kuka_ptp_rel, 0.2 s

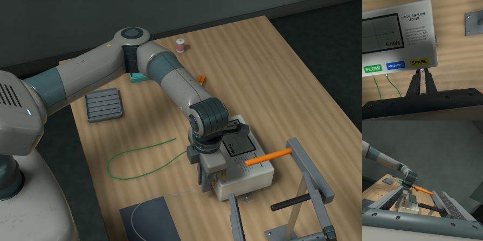R joints 10 61 24 140 -68 49 -31, 447 -239 330, 49 87 -7, 83 -44 34, 128. L joints 84 17 -83 114 -94 98 82, 487 0 41, 1 2 -100, -26 -97 -2, 14. Torso joints 587. Camera 39 -554 1056, 38 56 -74, 82 -57 -1

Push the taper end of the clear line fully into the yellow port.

L: PTP_REL {A1 -0.04, A2 0.09, A3 -0.01, A4 0.21, A5 -0.02, A6 0.00, A7 0.12}
